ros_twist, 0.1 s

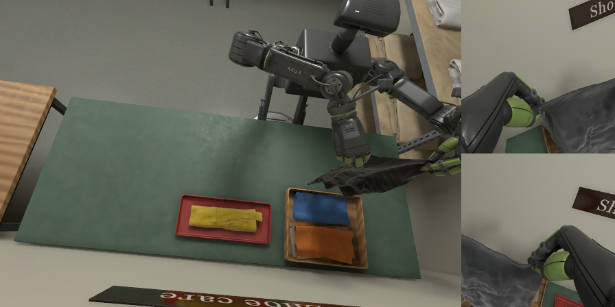R 541 -36 456, 29 51 -81, 94 3 35, 0, tips 13 43 124, 24 48 125, 7 50 127, -10 43 56, -22 42 51. L 535 166 456, 35 -35 -87, -93 0 -37, 0, tips 14 -45 124, 24 -49 125, 6 -50 126, -10 -43 56, -22 -42 51. Base. Camera 762 -414 1005, -34 4 -94, -10 99 8

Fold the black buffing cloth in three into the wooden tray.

right_twist: {linear: {x: 0.126, y: 0.003, z: 0.004}, angular: {x: -0.02, y: -0.12, z: -0.08}}
right_gripper: {position: 0.000}
right_thumb: {thumb_x: 0.000, thumb_y: 0.000, thumb_z: 0.000}
right_index: {index_x: 0.000, index_y: 0.000, index_z: 0.000}
right_middle: {middle_x: 0.000, middle_y: 0.000, middle_z: 0.000}
right_ring: {ring_x: 0.000, ring_y: 0.000, ring_z: 0.000}
right_little: {little_x: 0.000, little_y: 0.000, little_z: 0.000}
left_twist: {linear: {x: 0.131, y: -0.006, z: -0.004}, angular: {x: -0.01, y: -0.11, z: -0.02}}
left_gripper: {position: 0.000}
left_thumb: {thumb_x: 0.000, thumb_y: 0.000, thumb_z: 0.000}
left_index: {index_x: 0.000, index_y: 0.000, index_z: 0.000}
left_middle: {middle_x: 0.000, middle_y: 0.000, middle_z: 0.000}
left_ring: {ring_x: 0.000, ring_y: 0.000, ring_z: 0.000}
left_little: {little_x: 0.000, little_y: 0.000, little_z: 0.000}
cmd_vel: {linear: {x: 0.000, y: 0.000}, angular: {z: 0.00}}
